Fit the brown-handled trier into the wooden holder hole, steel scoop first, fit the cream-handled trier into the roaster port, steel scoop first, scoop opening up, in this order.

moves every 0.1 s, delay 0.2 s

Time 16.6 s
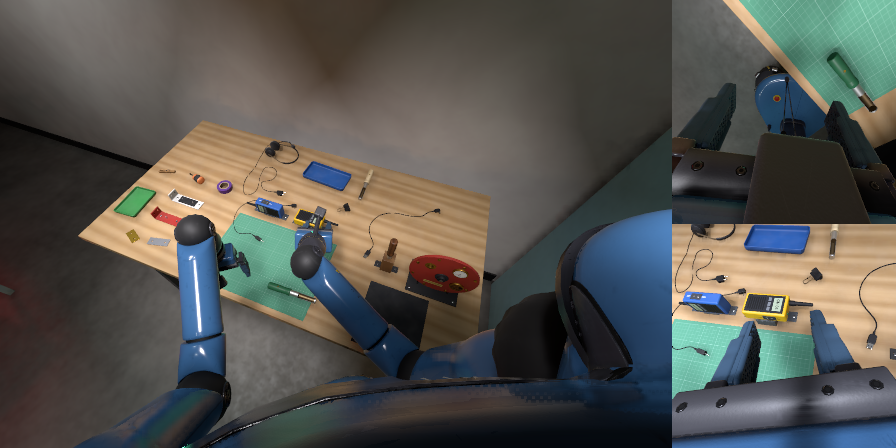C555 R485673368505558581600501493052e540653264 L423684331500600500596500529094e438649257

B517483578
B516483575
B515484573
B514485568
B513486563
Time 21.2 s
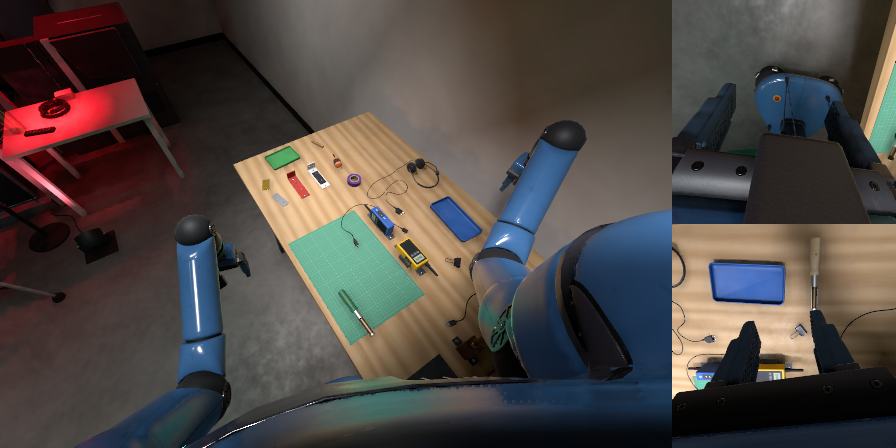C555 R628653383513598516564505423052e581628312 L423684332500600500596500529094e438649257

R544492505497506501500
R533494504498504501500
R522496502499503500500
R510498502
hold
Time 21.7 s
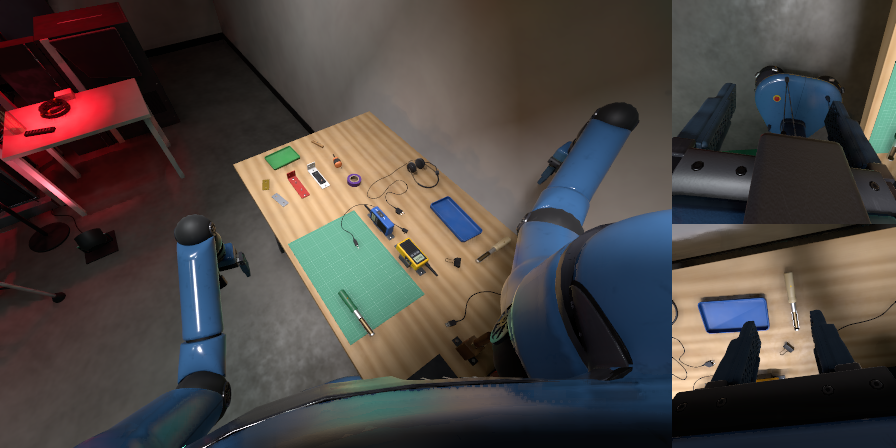C555 R653650385509599507555501417052e597607320 L423684332500600500596500529094e438649257

hold
hold
hold
hold
hold
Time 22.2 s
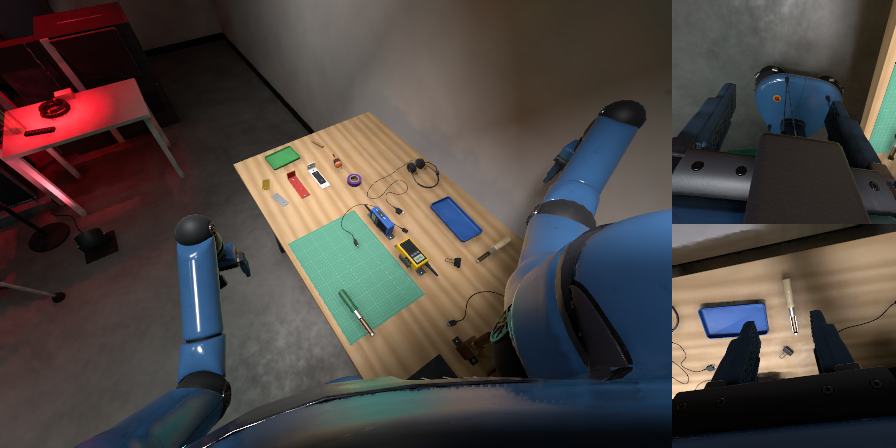C555 R655649386510599507554500416052e599604321 L423684332500600500596500529094e438649257

R500500501
hold
hold
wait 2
R500502499 L500502500
R500506499e500505501 L500507500e500507500
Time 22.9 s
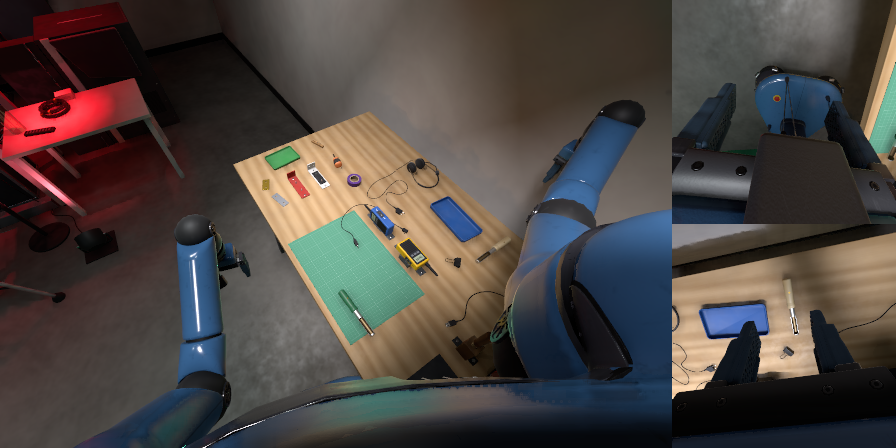C555 R655649386510599507554500416052e599604321 L423684332500600500596500529094e438649257

R500511500e501511501 L500512499e500513500
R500516500e501516501 L500515499e500518500
R500520500e500518501 L500519500e500519500
R500524500e500520500 L500523501e500520499
R500524500e500520500 L500524500e500520499
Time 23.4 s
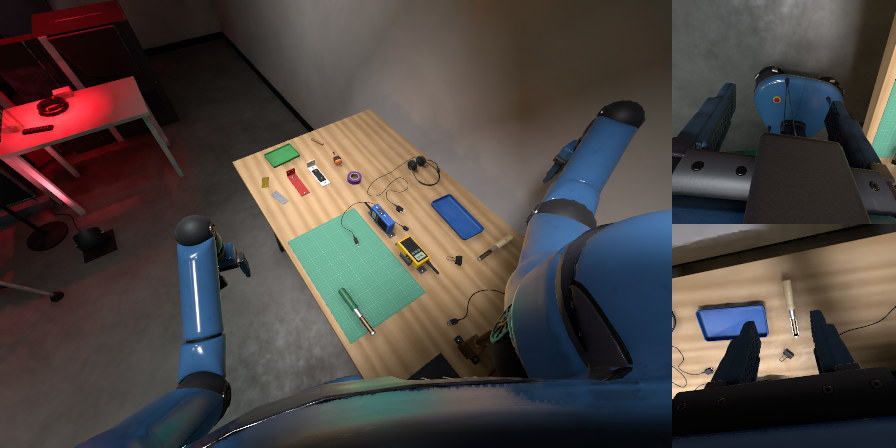C555 R655649386510599507554500416052e599604322 L423685331500600500596500529094e438649257

R500521499e500519500 L500521499e500520499
R500518499e500519500 L500519499e500519500
R500517500e500518501 L500518500e500519501
R500518500e500518501 L500519500e500520500
R500518500e500519501 L500518500e500520500
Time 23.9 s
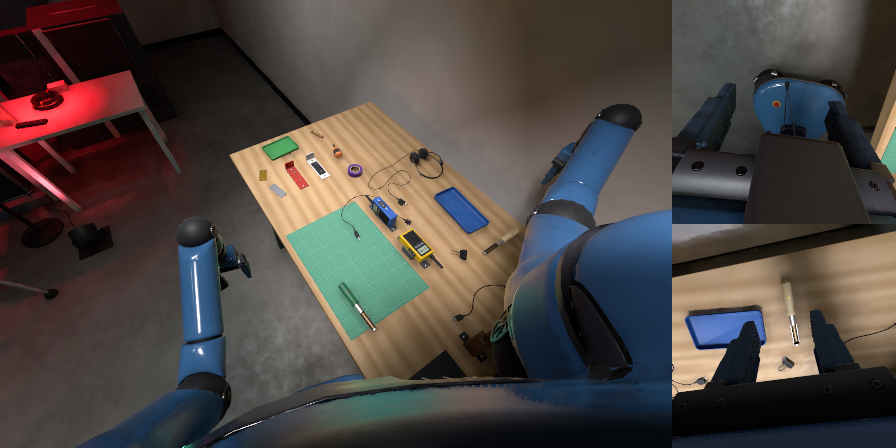C555 R655651386510599507554500416052e599604321 L423686331500600500596500529094e438649256

R500520500e500519500 L500519500e500520500
R500519500e500519500 L500519500e500520500
R500518499e500519501 L500518500e500520500
R500519499e500519500 L500519500e500520500
R500519500e500519500 L500519500e500520500
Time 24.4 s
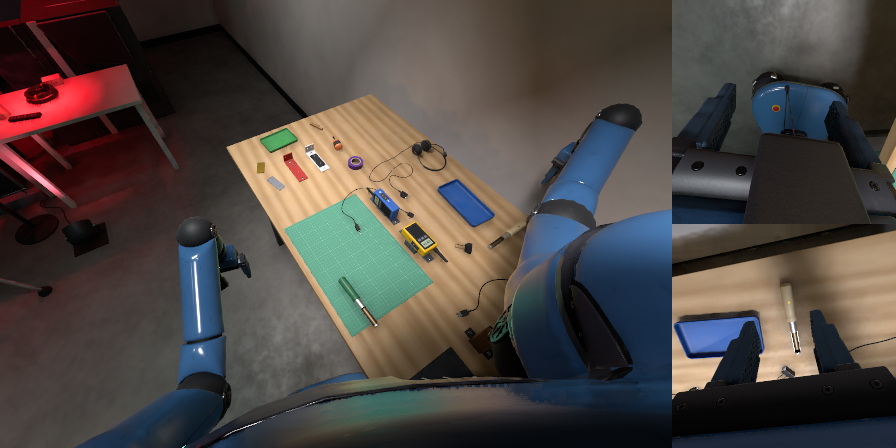C555 R655651386510599507554500416052e599605321 L423686332500600500596500529094e438650256

R500518500e500519501 L500519499e500520500
R500519500e500519501 L500519500e500520500
R500521500e500520500 L500520500e500520500
R499520499e500520500 L500520500e500520500
R499518499e500519500 L500518499e500519500
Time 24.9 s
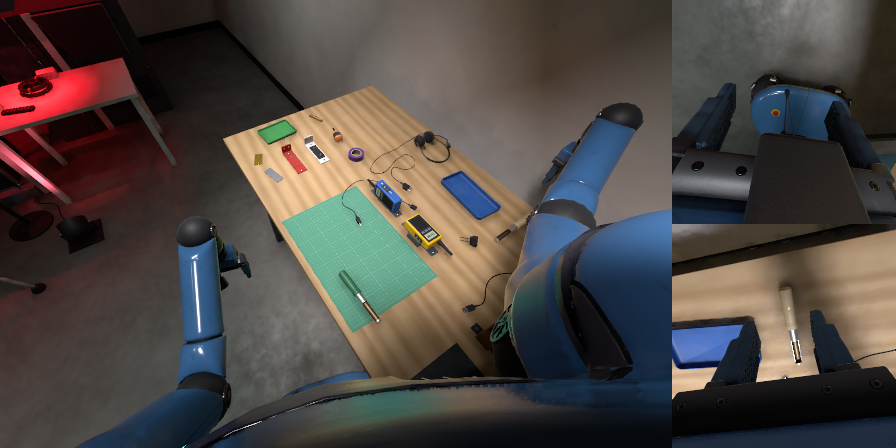C555 R656651386510599507554500416052e599604321 L423686332500600500596500529094e438649256

R500517500e500517501 L499518499e500519500
R500517500e500517501 L499518500e500519500
R500518500e500518501 L500518500e500519500
R500519500e500519500 L500518500e500519500
R500518500e500519501 L500518500e500520500
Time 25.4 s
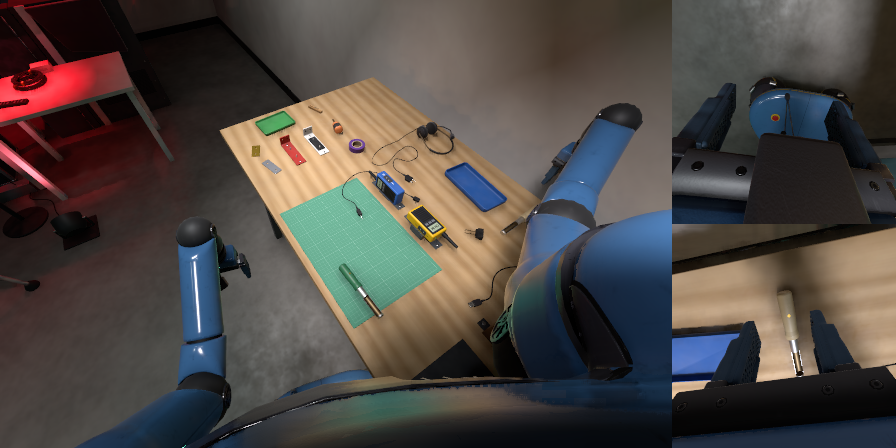C555 R655651386510599507554500416052e599604321 L423686332500600500596500529094e438649256

R500517499e500519501 L500518500e500520501
R500515499e500518501 L500516500e500520501
R500512500e501515501 L500511500e500517501
R500507500e500509501 L500506500e500510501
hold
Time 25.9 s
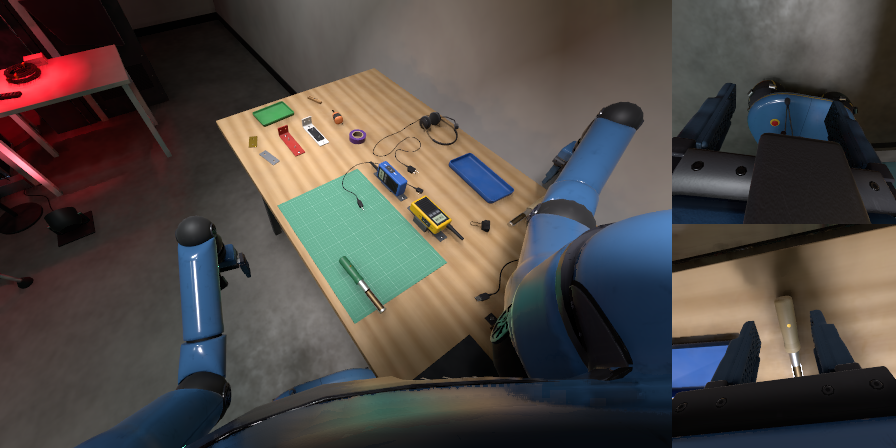C555 R655650386510599507554500416052e599604321 L423685332500600500596500529094e438649256

hold
L500501499
hold
hold
R499512499
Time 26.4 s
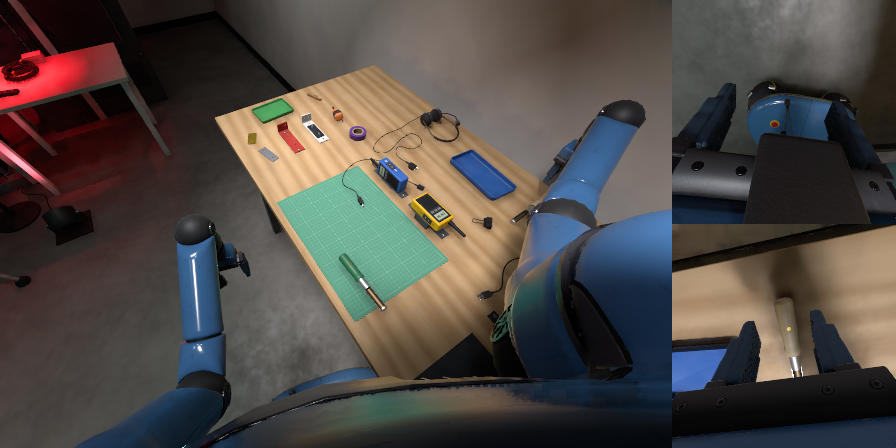C555 R655649386510599507554500416052e599604322 L423684332500600500596500529094e438649257

R498523498500499499500
R499527499
R501525501
R502520501
R501514501
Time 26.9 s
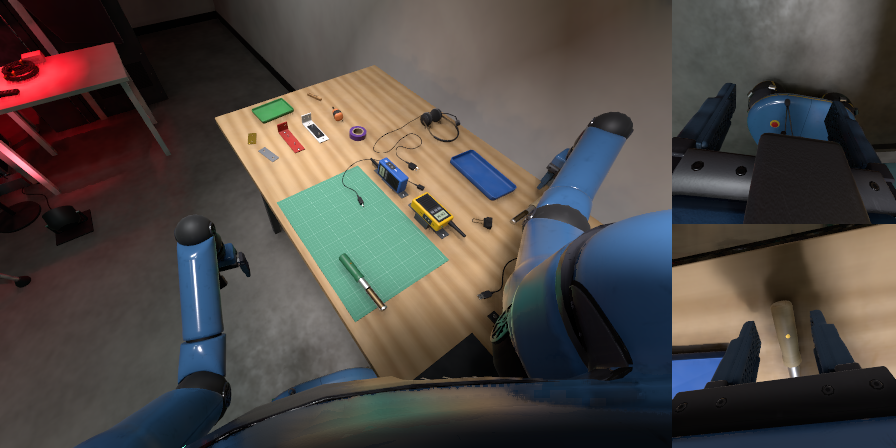C555 R655657386511599507555500416052e598607320 L423684331500600500596500529094e438649257

R501507500
R500502500
hold
hold
hold
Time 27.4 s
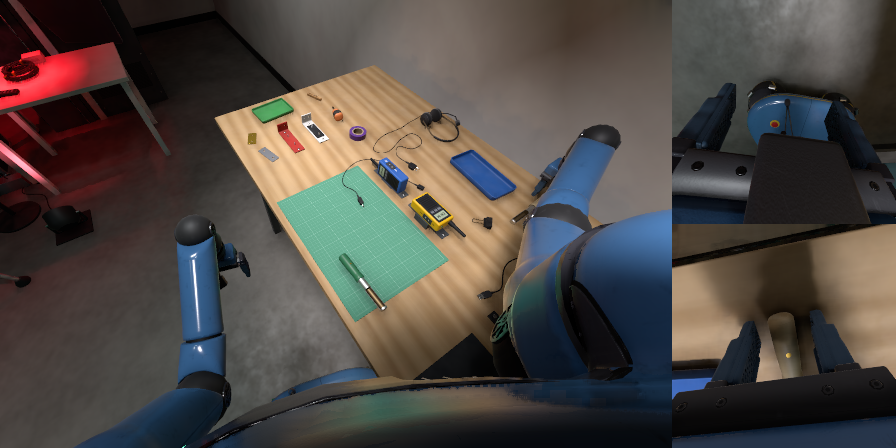C555 R656664386511599507555500416052e598606321 L423684331500600500596500529094e438649257

R500500500500500500492
hold
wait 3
R500499499500500500492
hold
R500500500500500500492
